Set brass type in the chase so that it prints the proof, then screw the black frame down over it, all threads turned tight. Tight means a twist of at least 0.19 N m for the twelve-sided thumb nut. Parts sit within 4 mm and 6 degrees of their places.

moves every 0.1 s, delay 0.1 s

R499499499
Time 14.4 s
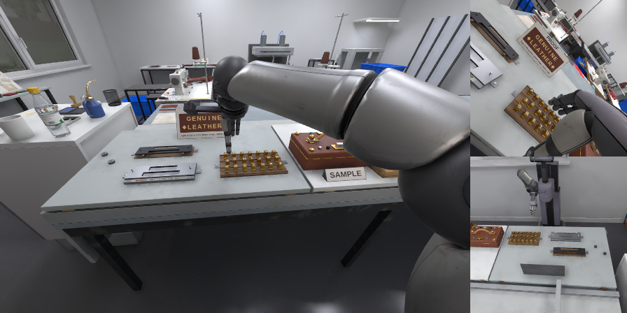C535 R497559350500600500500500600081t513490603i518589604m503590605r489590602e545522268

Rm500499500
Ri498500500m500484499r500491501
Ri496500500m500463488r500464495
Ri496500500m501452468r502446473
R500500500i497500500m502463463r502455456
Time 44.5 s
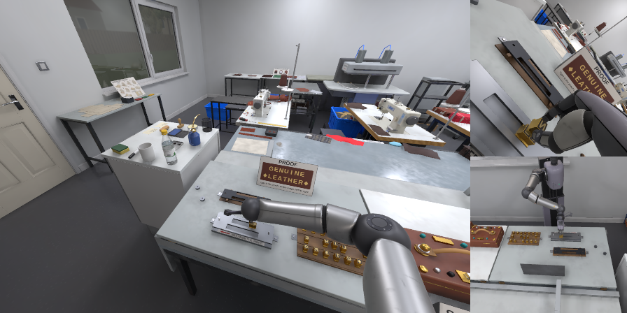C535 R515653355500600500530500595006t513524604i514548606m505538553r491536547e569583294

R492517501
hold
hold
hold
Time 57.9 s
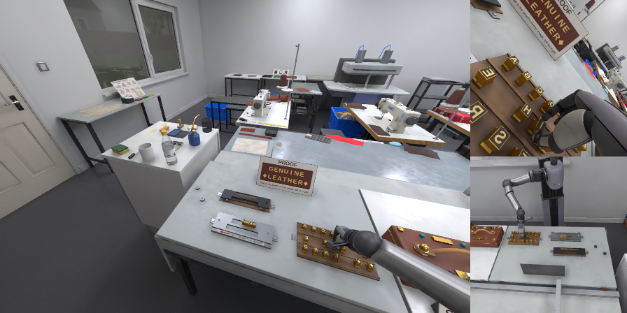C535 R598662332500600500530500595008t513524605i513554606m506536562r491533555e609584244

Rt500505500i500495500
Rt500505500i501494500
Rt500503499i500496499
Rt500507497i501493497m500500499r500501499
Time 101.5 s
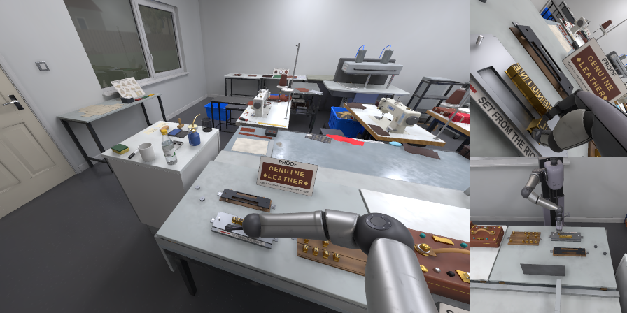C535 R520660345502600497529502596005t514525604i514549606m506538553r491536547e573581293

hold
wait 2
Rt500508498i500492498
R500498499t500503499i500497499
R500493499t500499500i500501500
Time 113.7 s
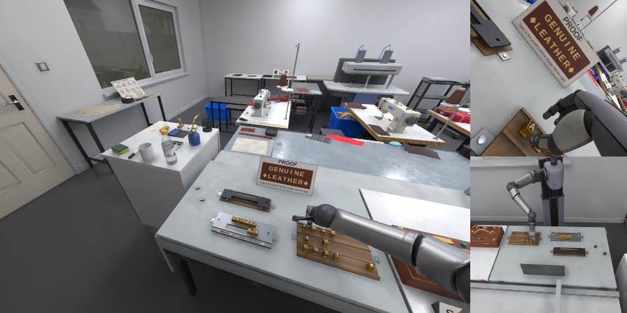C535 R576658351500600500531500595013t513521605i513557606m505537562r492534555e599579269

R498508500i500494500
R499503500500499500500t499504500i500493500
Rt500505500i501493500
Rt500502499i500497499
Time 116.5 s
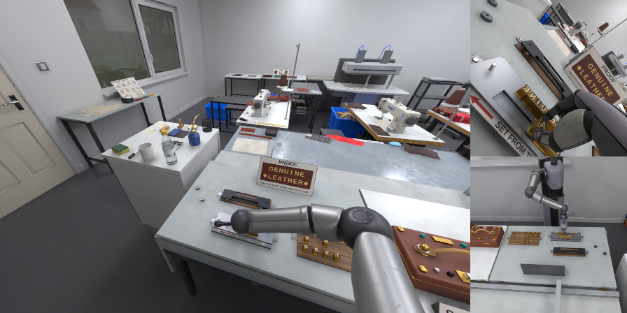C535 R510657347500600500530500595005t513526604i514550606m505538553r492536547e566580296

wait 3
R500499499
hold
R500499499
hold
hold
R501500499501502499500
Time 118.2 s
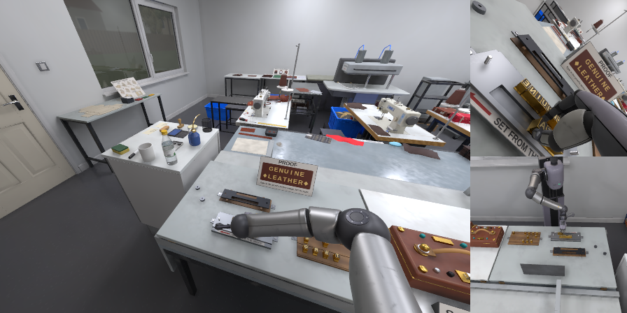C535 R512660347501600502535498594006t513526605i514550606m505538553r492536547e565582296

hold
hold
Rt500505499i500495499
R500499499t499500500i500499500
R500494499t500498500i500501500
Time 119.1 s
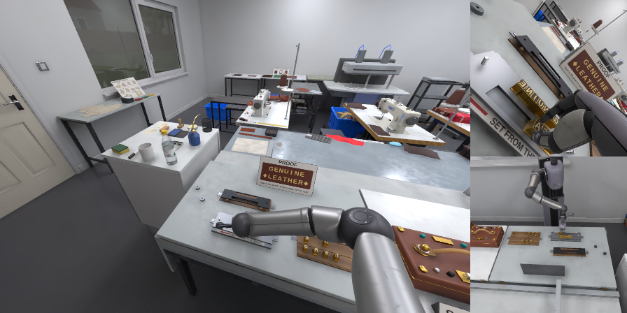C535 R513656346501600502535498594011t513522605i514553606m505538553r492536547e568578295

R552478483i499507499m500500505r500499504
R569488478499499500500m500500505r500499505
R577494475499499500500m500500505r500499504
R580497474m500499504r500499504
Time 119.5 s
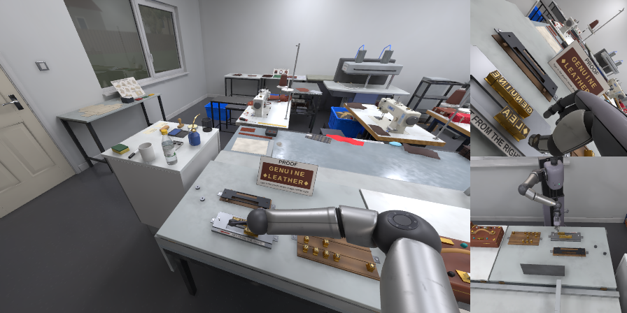C535 R530649342501600502534498594020t513517605i513561605m505538558r492535552e585574284

R580499473499499501500m500499503e559507432
R580499473499499501500
R580500473t500501500
R580500473499499500500
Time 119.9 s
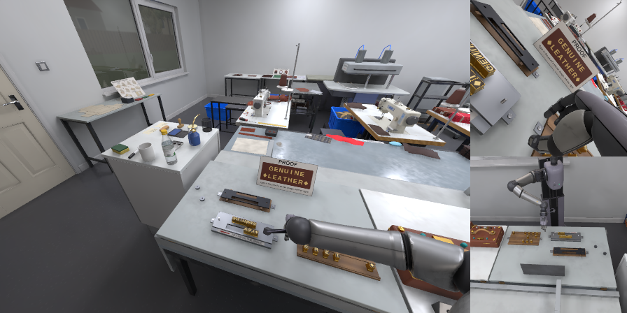C535 R556648333500600501533499595020t513516605i513562605m505536562r492534555e603576261

R580500474
R579501474499499500500
R574503476
R559512480500499500500
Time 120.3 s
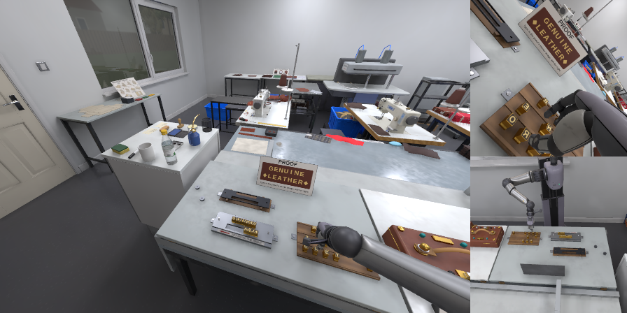C535 R582649325500600500532500595019t513517605i513562605m505536562r492534555e610584236

R540519486
R521517493
R509510497
hold
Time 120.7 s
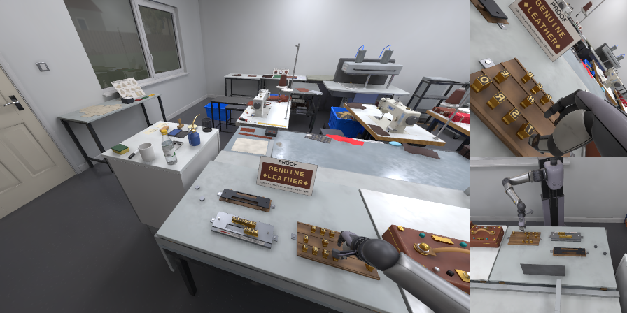C535 R595654321500600500531500595019t513517605i513562605m505536562r492534555e610587230

hold
R499500500
hold
R498506501t500506500i500495500
R496516501
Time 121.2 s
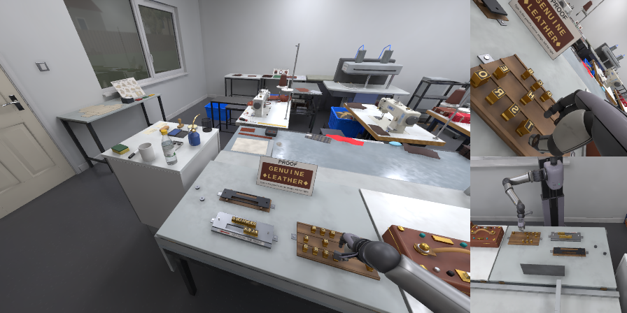C535 R595654321500600500531500595019t513517605i513562605m505536562r492534555e610587230

R495521501500499500500
R496518501t500505500i500495500
R497512500t499505500i500495500
Rt499505500i500495500
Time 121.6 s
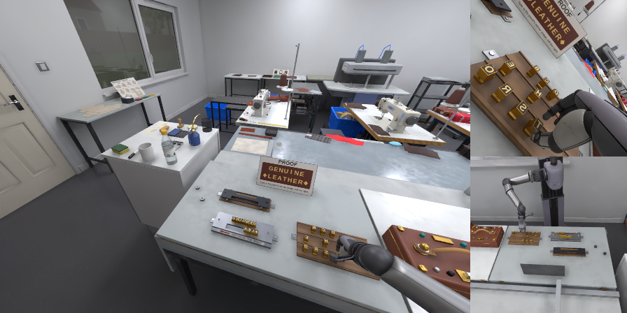C535 R594660321500600500530500595010t513524605i513556605m505536562r492534555e610586233

R499502500t500506500i501495500
Rt500504500i500497500
Rt501505499i501496499
Rt501509497i501492497m500500498r500500498
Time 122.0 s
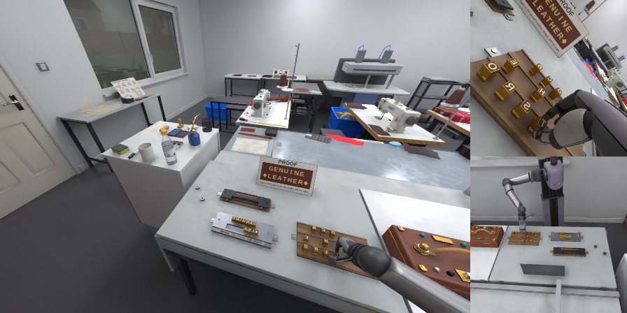C535 R594661321500600500530500595004t513528605i513552605m505537561r492534554e610586233

Rt501510496i501491497m500500497
Rt501511496i501489497r500500498
R499499500m500500497r500500498
R499499500500499500500m500500497r500500498
R499491500r500500498
R499477500500500500500
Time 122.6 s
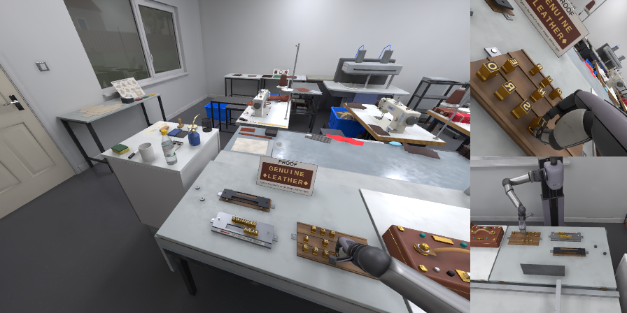C535 R594661321500600500530500596004t513528604i513552606m506537558r492534552e610586233

R487466504500501500500m500500497r500500498
R466464510
R443470517
R428482522m500500498r500501498
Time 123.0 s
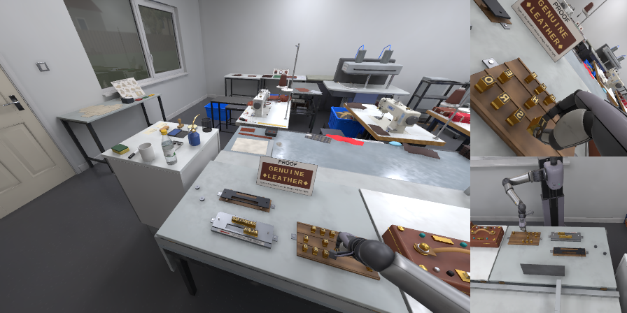C535 R589652323499600500530500595004t513528604i513552606m506537555r492534550e610585236

R420491525e485473573
R416497525e476474579
R414499525500500500500e465479582
R413500525m500501499r500501499e457484579
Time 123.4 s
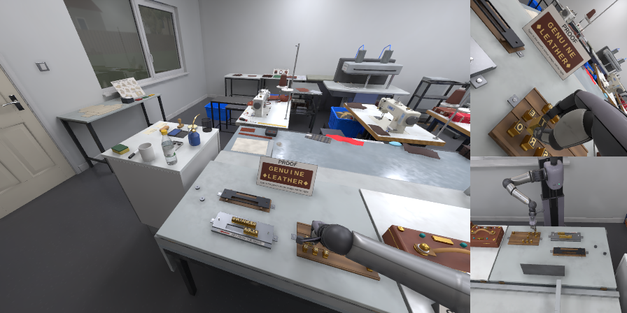C535 R564649331500600500530500595004t513528604i513552606m506537553r492535548e604576260

R414500525e449489574
R414500525e442493568
R414499525e437498561
R413499525e432501554
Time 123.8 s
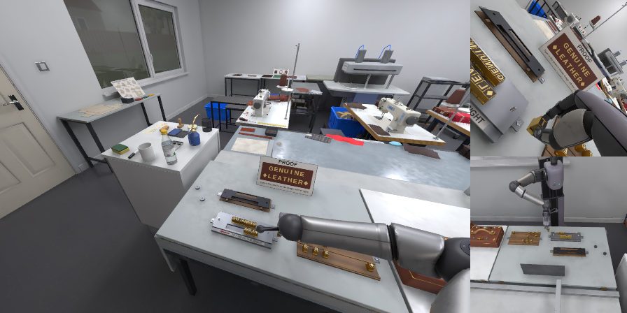C535 R537649339500600500531500595004t513528604i513552606m506538552r492536547e586573283

R419503523e432507545
R429511519e437512535
R447519513e453516523
R469523507
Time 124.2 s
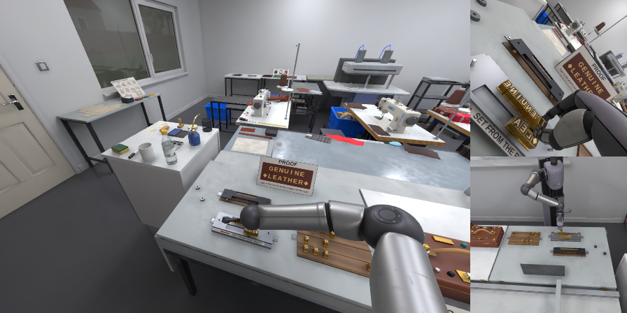C535 R513651347500600500531500595004t513528604i513552606m506538552r492536547e566576295

R486520503
R495513500
hold
hold
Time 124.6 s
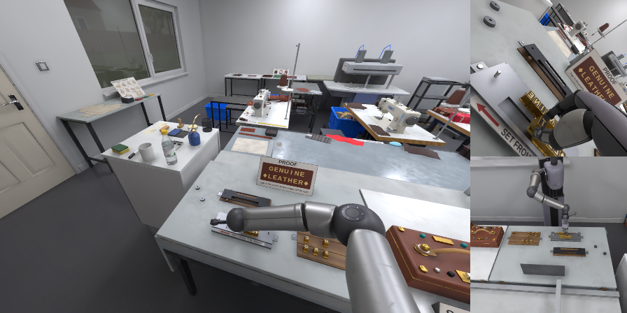C535 R507657348500600500531500595004t513528604i513552606m506538552r492536547e562580297

hold
R500499499
hold
R502500498499502501500
R503501498498503502500
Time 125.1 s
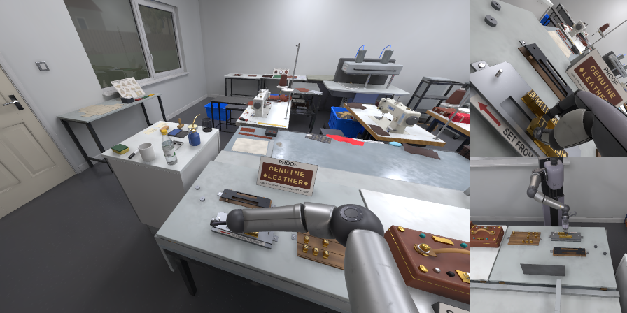C535 R507658348500600500530500595004t513528604i513552606m506538552r492536547e562580297

R503503497
R502504498
R502506498
R502506498
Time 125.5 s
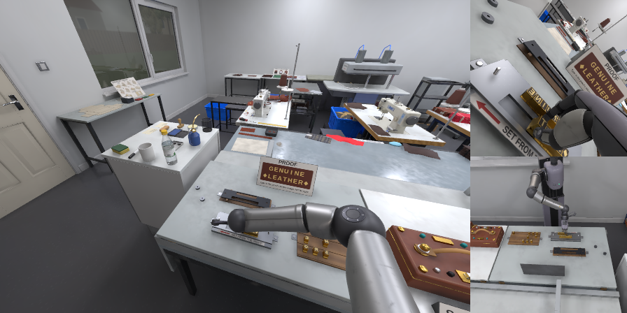C535 R508659348498600498533503594004t513528604i513552606m506538552r492536547e563580297

R503504498
R503502498
hold
hold
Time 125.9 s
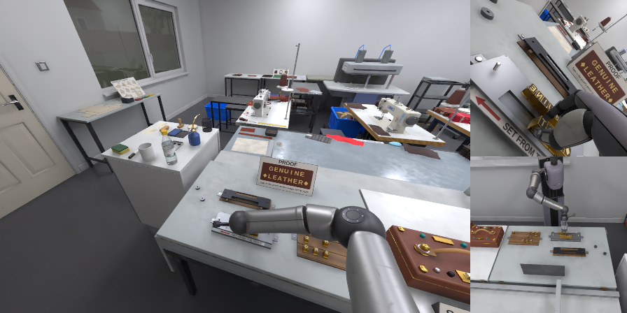C535 R509660347498600498533502594004t513528604i513552606m506538552r492536547e564581297

Rt500510497i502489496
hold
hold
Rt500505499i501494499
R499498499t500501500i499500500
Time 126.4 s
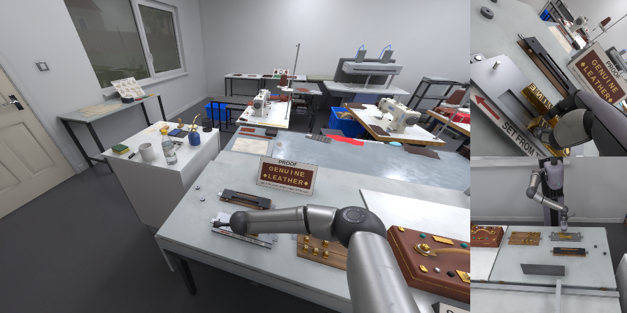C535 R509660347498600498533503594004t513528605i513552605m506538552r492536547e564581297

R499494499t500499500i499502500
R500487499t500498500i499503500
R503476499t500496500i500503500
R510468498t500492500i500507500m500500502r500499502e516485493
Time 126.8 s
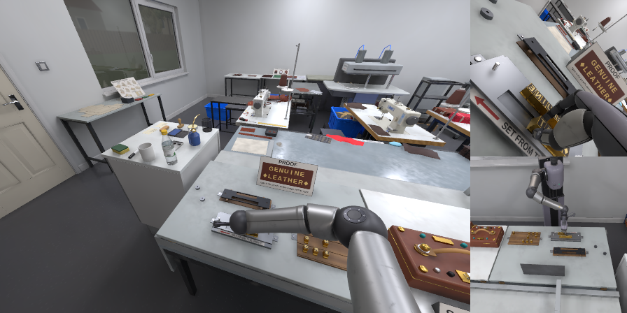C535 R509658347498600498533503594008t513526605i512555606m506538552r492536547e565579296

R529470495500499500500t500491500i500507500m500497504r500499504
R551478491m500498506r500499504
R568487488500498499500m500499506r500499505
R577494486500498499500m500501505r500499504e559495458
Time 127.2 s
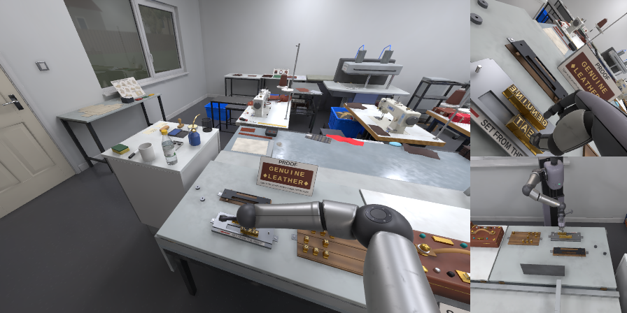C535 R520650346498600498532502595018t512518605i512562606m506535557r492535551e577574290

R579497485500498499500m500501504e559500451
R580499485501498499500r500500502
R580499485501498499500r500500501
R581499486501497499500
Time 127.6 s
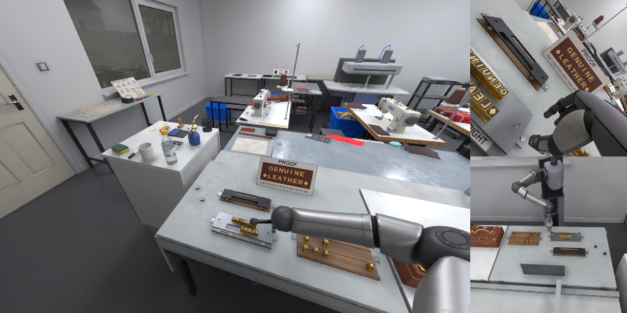C535 R546649342499600499530501595020t512517605i512562606m506536562r492534555e595574273

R580500485
R581500486500498500500
R579501486501498500500
R574503487501498499500
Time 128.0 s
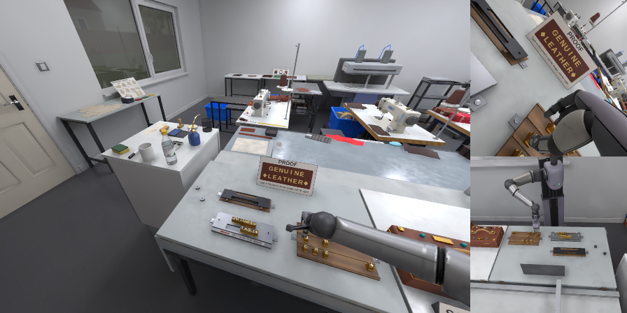C535 R572649337499600499527501596020t512517605i512562606m506536562r492534555e606577254

R557511489
R538519493500499499500
R520518496
hold
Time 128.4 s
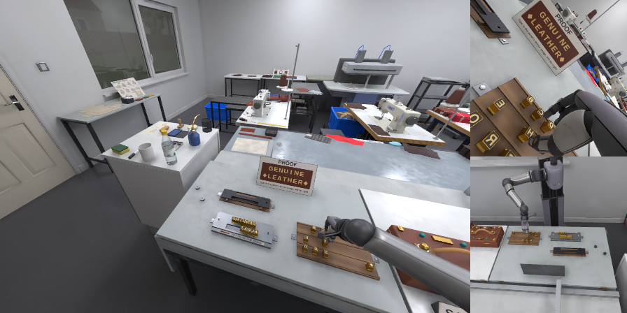C535 R590653334500600500526500597020t512517605i512562606m506536562r492534555e608581246

hold
hold
hold
hold
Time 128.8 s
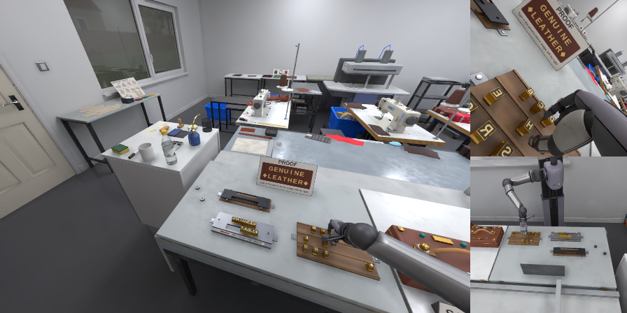C535 R591655334500600500526500597020t512517605i512562606m506536562r492534555e608581246

hold
hold
R498499501
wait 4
R496510500t500506500i500493500
R494520501500499500500
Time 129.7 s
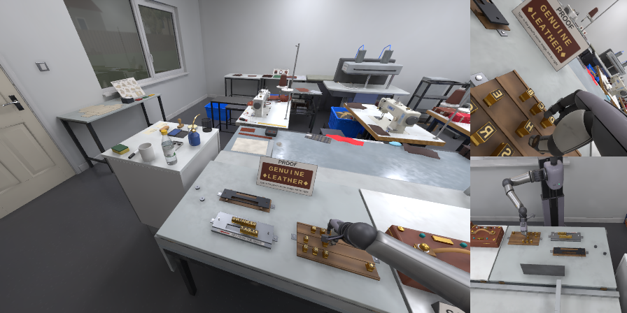C535 R591655334500600500526500597020t512517605i512562606m506536562r492534555e608581246

R494522501t500506500i500493500
R496516501t500506500i501492500
Ri501493500
R499503500t500505500i501492500
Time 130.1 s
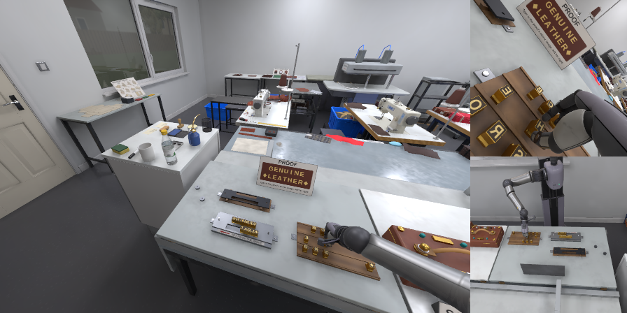C535 R590661334500600500525500597008t513524605i513553606m506536562r492534555e607581250

Rt500502499
Rt501506498i501493497
Rt501510497i502490496m500500498r500500498
Rt501511497i502490496m500500497
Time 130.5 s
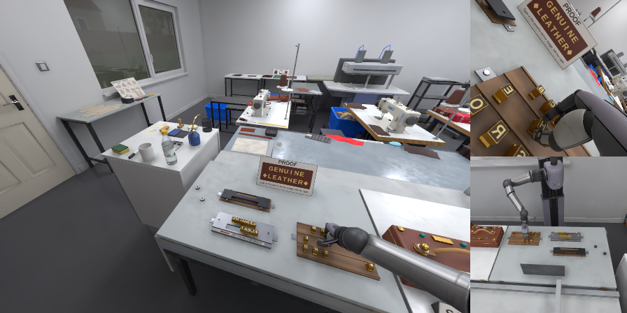C535 R590661335500600500525500597006t513525605i513549606m506536562r492534555e607581250

Rt501512497r500500498
Rt501511497m500500497r500500498
Rm500500497r500500498
R499497500
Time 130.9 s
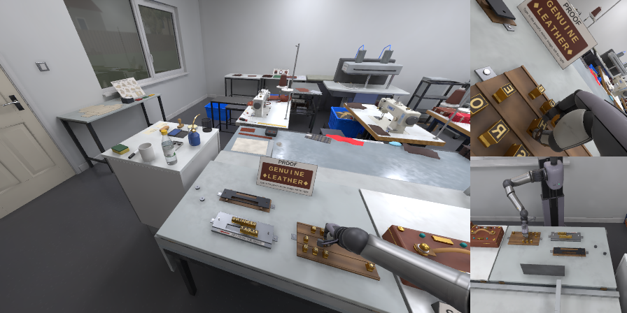C535 R590661335500600500525500597005t513526605i514549606m506537558r492534552e607581250

R499485500m500500497r500500498
R495471500
R477464503500501500500
R456465507m500500498r500500498e497494512
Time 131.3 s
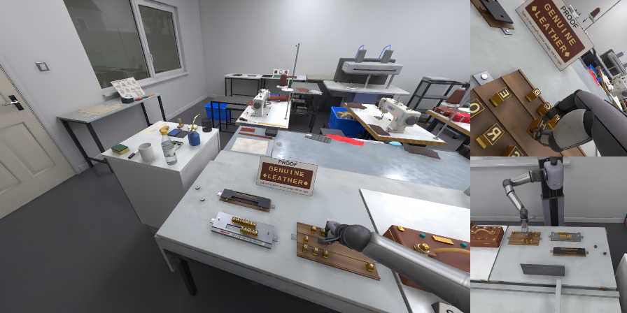C535 R588655335500600500525500597005t513526605i514549606m506537555r492534550e608580248

R436475511500501500500e489489532
R424487513500501500500e482486546
R418494514500502500500m500501499r500501498e475486555
R416498514
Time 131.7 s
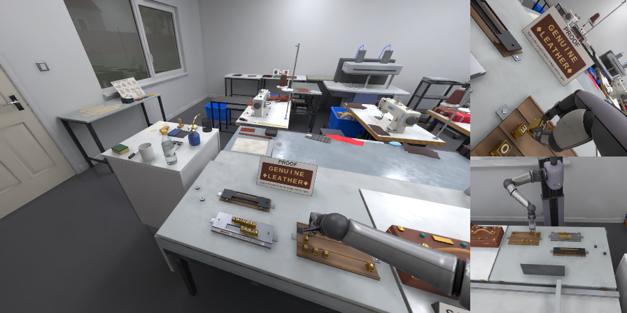C535 R567649339500600500527500596005t513526605i514550606m506537553r492534548e603576260

R415499513
R414499513501501500500
R414499513501501500500
R414499513500502500500e441501553
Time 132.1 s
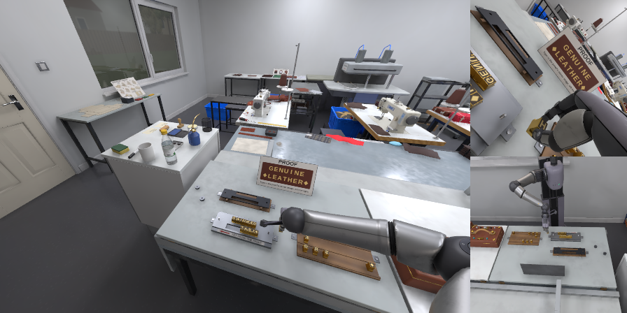C535 R540648343500600500528500596005t513526605i514549606m506538553r492535547e589573280

R414499514e438505547
R416501513
R425508511500501501500
R438515508
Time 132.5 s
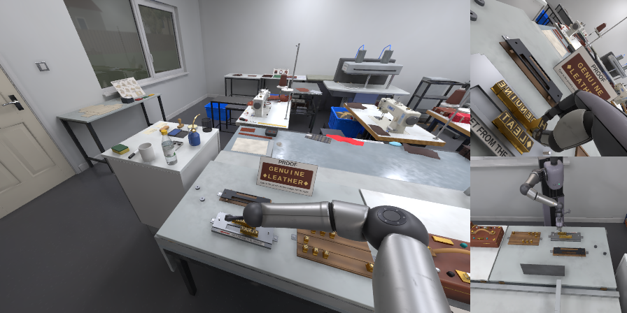C535 R513650348500600499530501595005t513526605i514550606m506538553r492535547e569575294

R459521505501501500500
R478522502
R492517500501500500500t502510497r500501500
hold
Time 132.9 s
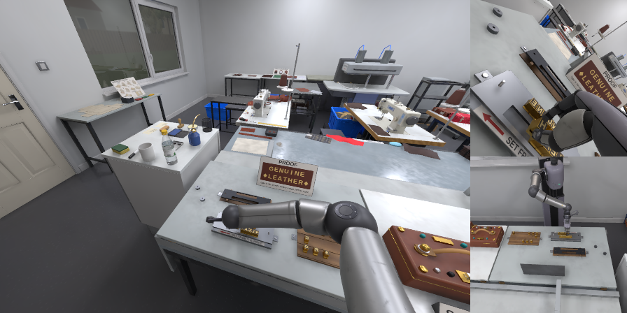C535 R503657350500600500531500595005t513526604i514550606m506538553r492535547e558579298

hold
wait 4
R500499499
R501499498
hold
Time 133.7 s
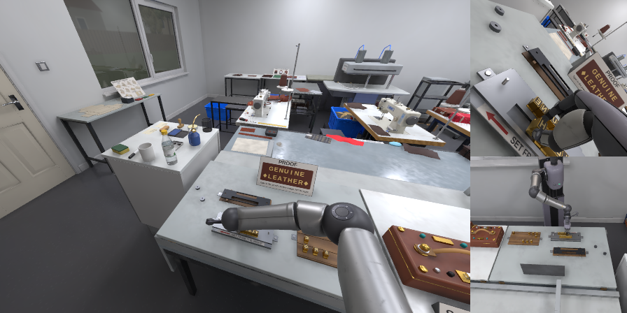C535 R503658350500600500530500595005t513526604i514549606m506538553r492536547e558580298

hold
hold
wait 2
R501500499500501499500
R503501499499502499500
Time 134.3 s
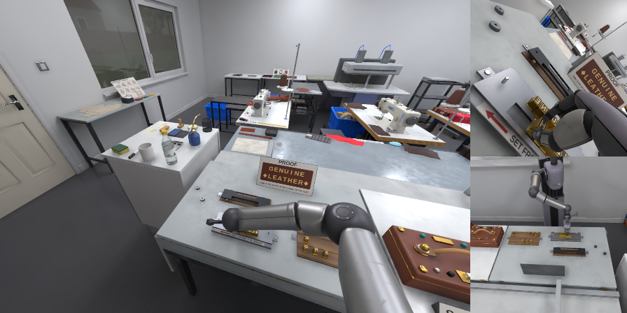C535 R504658349500600500530500595005t513526604i514549606m506538553r492536547e559580298

R504503498
R503505498
R502506498
R502506498
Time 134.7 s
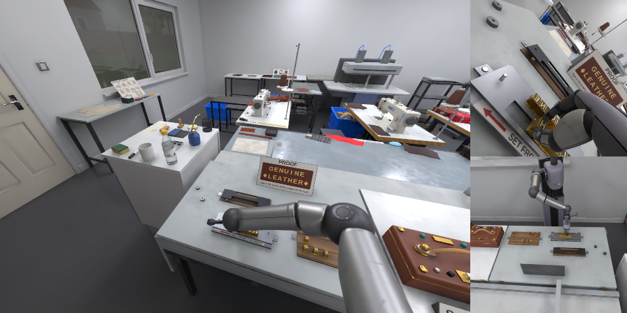C535 R505659349501600499532501595005t513526604i514549606m506538553r492536547e559580298

R502504498
R502502499e503505500
hold
hold
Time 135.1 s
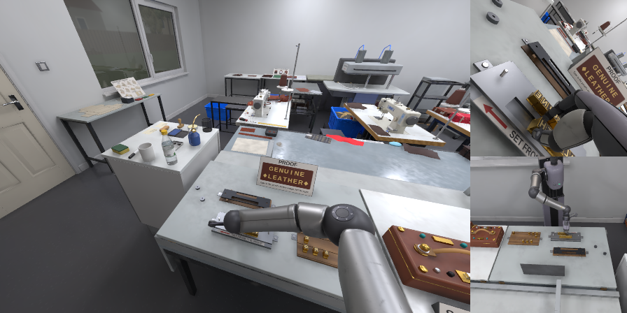C535 R506660349501600499532501595005t514526604i514549606m506538553r492536547e559581298

hold
hold
Rt501506499i500494498
Rt500501500i500499500
R500494499t500499500i500501500
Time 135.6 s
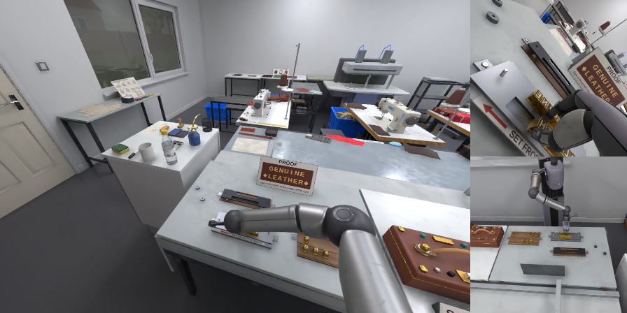C535 R506660349501600499532501595006t514525605i514550606m506538553r492536547e560582298

R501487498t500498500i500503500
R503476498t500496500i500504500
R509468497t500493500i500509500m500500502r500499502
R528470494t499493500i499510500m500499505r500499504
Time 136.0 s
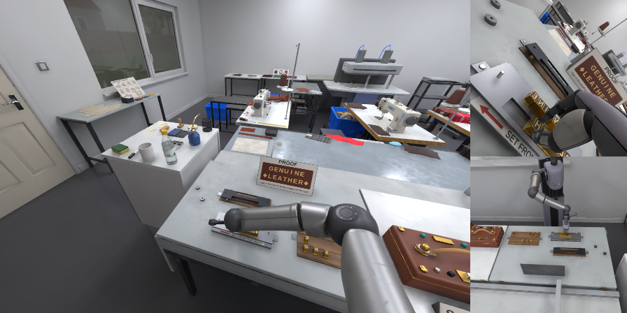C535 R506656349501600499532501595011t514522605i514553606m506538553r492536547e562578297

R550477491t499496499m500498506r500498505e546484479
R567487488m499499506r500499505e560490469
R576494487t499500500m499500505r500499504e563495462
R579497486i500500499r500500503e561497456
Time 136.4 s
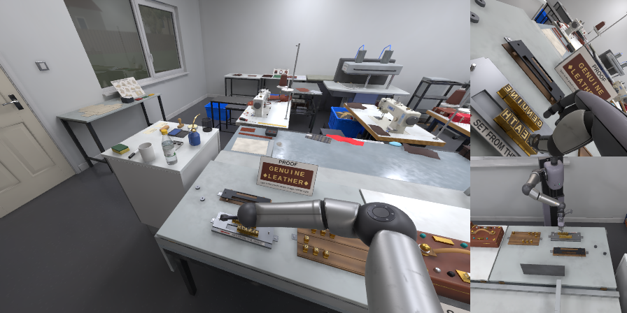C535 R522649346501600499532501595019t513517604i513562606m505536560r492534553e578573289

R580499485500500500500e557501451
R580499485r500500501
R580499485
R578501486
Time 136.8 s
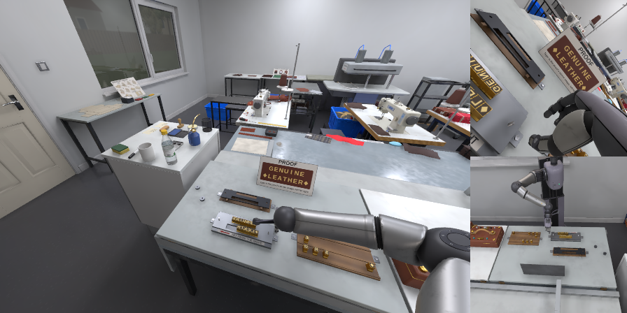C535 R548648342500600499532501595020t513517605i513562605m505536562r492534555e596574272

R573503487501499500500
R556512489
R537519492
R519518496
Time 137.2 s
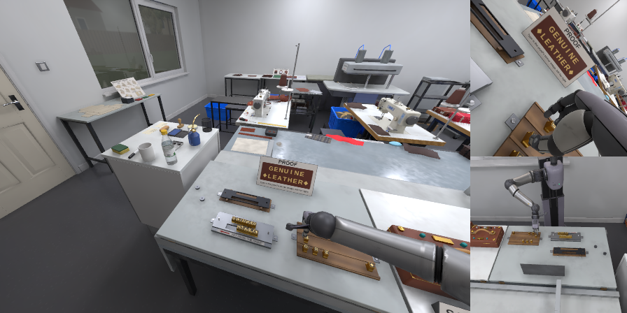C535 R570650338500600500531500595020t513517605i513562605m505536562r492534555e604577259

hold
hold
hold
hold
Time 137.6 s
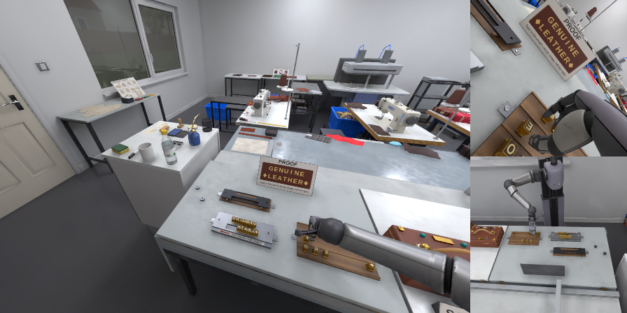C535 R574654338500600500531500595020t513517605i513562605m505536562r492534555e604578258

hold
hold
hold
R498499500
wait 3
R496510501t500505500i499497501
